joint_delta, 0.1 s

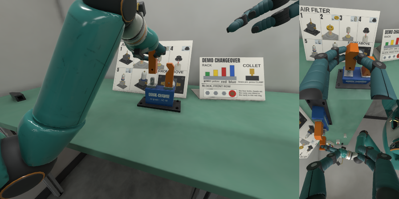R joints 74 28 -20 74 106 -100 -146, 472 6 264, -35 76 -55, -91 -42 0, 42, tips 0 -30 146, 12 29 147, -12 29 147. L joints 32 13 -8 131 -18 -89 116, 538 242 202, 91 23 -34, 24 -97 0, 13, tips 0 16 144, 12 -14 146, -12 -14 146. Torso joints 480. Base. Head 30 26. Camera 188 46 216, 78 45 -43, 50 -87 0

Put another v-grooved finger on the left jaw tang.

R500500500500500500500501t500500500i500501500m500500500 L491501497500496512503487t500475487i500521490m500521490 B500500500
